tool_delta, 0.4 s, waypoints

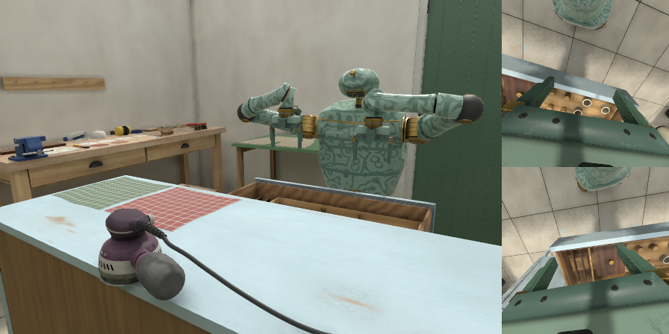R 142 227 1389, 0 100 0, 87 0 -49, 110. L 447 260 1234, 0 100 0, 87 0 -49, 110. Base. Camera 486, -1 22 97, 100 2 0

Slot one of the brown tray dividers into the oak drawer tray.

R500500500500500500500 L500500500500500500500 B534550464
